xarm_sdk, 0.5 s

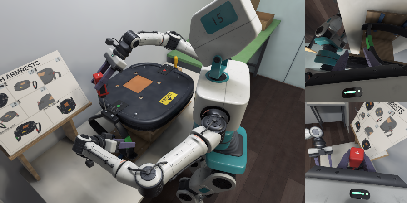R 590 160 485, 52 54 -66, 73 -69 1, 42. L 420 263 242, -36 -66 -66, 93 -22 -28, 60. Base. Camera 86 816 1057, 25 -71 -66, -95 -31 -3
right.set_servo_cartesian([590.4, 160.0, 484.9, 179.4, -49.0, 46.9])
right.set_gripper_position(278)
left.set_servo_cartesian([419.8, 263.5, 241.7, -157.1, 44.3, 93.0])
left.set_gripper_position(401)
base.move(0.0, 0.0, 0.0)

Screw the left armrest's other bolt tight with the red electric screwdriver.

right.set_servo_cartesian([552.7, 172.1, 488.7, 180.2, -48.7, 44.2])
right.set_gripper_position(211)
left.set_servo_cartesian([419.5, 263.3, 241.7, -157.0, 44.2, 93.0])
base.move(0.0, -0.1, 0.0)
